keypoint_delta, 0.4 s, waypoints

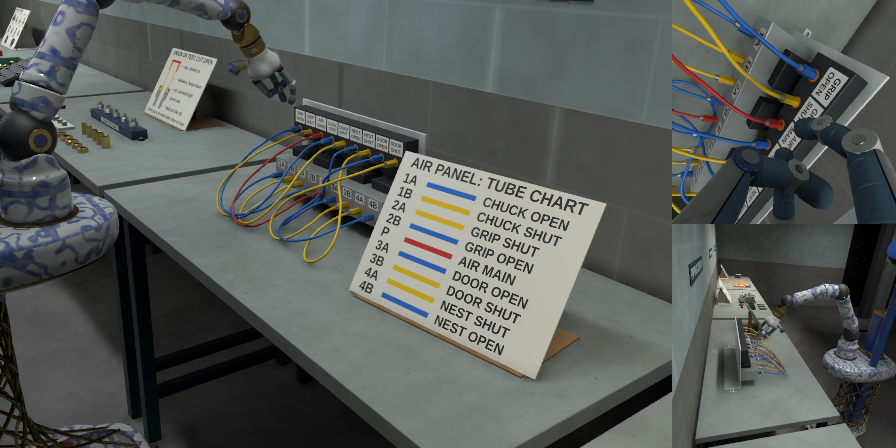R -128 327 1738, 43 85 30, 69 -52 50, 28, tips 0 28 103, 17 9 146, -17 10 146. Base. Camera 609, 1 36 93, 100 -2 0

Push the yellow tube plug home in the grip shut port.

R490479492495504496502500501t500500499i500500500m500500500 B500500500
